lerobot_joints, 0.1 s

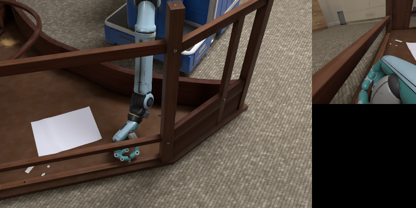R joints -26 100 37 20 33 -33 42, 974 313 51, 41 54 -74, 79 -61 -1, 0, tips 20 43 129, 22 64 130, 8 52 79, -11 49 70, -25 48 63. Camera 1666 824 1287, -60 -34 -72, -51 86 2
{"j1.pos": -25.9, "j2.pos": 99.9, "j3.pos": 36.8, "j4.pos": 20.4, "j5.pos": 33.1, "j6.pos": -33.2, "j7.pos": 41.6, "grip.pos": 0, "thumb_x.pos": 20.4, "thumb_y.pos": 42.7, "thumb_z.pos": 128.5, "index_x.pos": 22.1, "index_y.pos": 64.5, "index_z.pos": 129.9, "middle_x.pos": 7.9, "middle_y.pos": 52.1, "middle_z.pos": 78.6, "ring_x.pos": -11.3, "ring_y.pos": 48.7, "ring_z.pos": 70.3, "little_x.pos": -25.1, "little_y.pos": 48.1, "little_z.pos": 63.2}

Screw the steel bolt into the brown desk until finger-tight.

{"j1.pos": -31.5, "j2.pos": 104.6, "j3.pos": 26.1, "j4.pos": 25.3, "j5.pos": 63.6, "j6.pos": -39.2, "j7.pos": 29.4, "grip.pos": 0, "thumb_x.pos": 22.3, "thumb_y.pos": 55.6, "thumb_z.pos": 122.0, "index_x.pos": 24.1, "index_y.pos": 52.9, "index_z.pos": 122.7, "middle_x.pos": 7.9, "middle_y.pos": 52.0, "middle_z.pos": 76.0, "ring_x.pos": -12.3, "ring_y.pos": 49.2, "ring_z.pos": 68.4, "little_x.pos": -24.8, "little_y.pos": 47.9, "little_z.pos": 61.1}
